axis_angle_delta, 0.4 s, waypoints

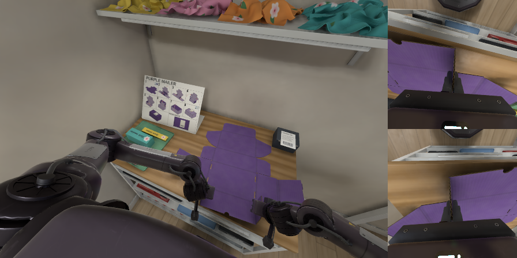R 391 -145 48, 35 11 -93, -10 99 8, 2. L 359 99 48, 37 -2 -93, -15 99 -8, 3. Base. Camera 123 33 726, 61 29 -74, 43 -90 0

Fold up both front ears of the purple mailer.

right position: 1.4 0.2 0.5; rotation: -0.12 0.99 0.00 17.1; gripper: 0.1
left position: 1.4 0.2 0.4; rotation: -0.13 0.99 0.01 17.1; gripper: 0.0
base: 0.0 0.0 0.0
